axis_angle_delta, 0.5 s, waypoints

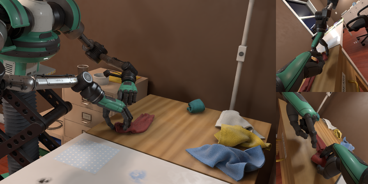R 457 -94 194, 14 7 -99, 89 42 15, 27, tips 16 29 122, 20 70 124, 4 73 124, -12 71 122, -28 73 110. L 439 21 205, 10 -43 -90, -21 87 -44, 0, tips 33 -78 95, 28 -110 121, 5 -41 64, -10 -37 59, -22 -38 54. Base. Camera 748 -1023 670, -22 92 -33, 97 25 7

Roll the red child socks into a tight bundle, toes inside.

right position: -0.3 0.0 0.0; rotation: 0.40 -0.92 0.02 2.4; gripper: 1.2; thumb: 0.0 0.9 -0.1; index: 0.0 -0.8 -0.1; middle: 0.0 -0.6 0.0; ring: -0.1 -0.6 0.0; little: 0.0 -0.6 -0.1
left position: 0.0 0.0 0.0; rotation: -0.38 0.89 -0.24 0.1; thumb: 0.0 -0.1 0.0; index: 0.0 0.0 0.0; middle: 0.0 0.0 0.0; ring: 0.0 0.0 0.0; little: 0.0 0.0 0.0
base: 0.0 0.0 0.0
